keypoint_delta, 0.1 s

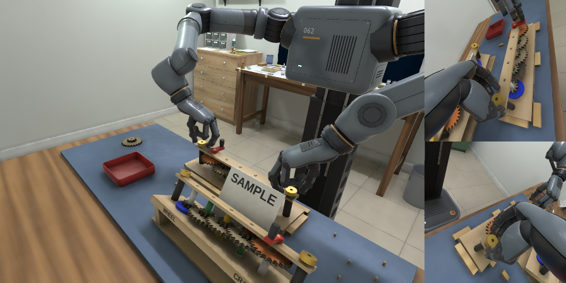R -21 348 691, 0 100 -1, 92 0 -40, 33, tips 17 22 124, 26 71 125, 6 71 124, -13 40 67. L 192 347 464, 0 100 0, 99 0 -17, 33, tips 17 -22 123, 26 -71 124, 6 -72 125, -13 -40 66. Camera 1260, 1 45 89, 100 -3 0

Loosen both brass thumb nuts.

R500500501507501505491501494t500500500i500500500m500500500r500500499 L499500498503499490499500510t500500500i500500500m500500500r500500500
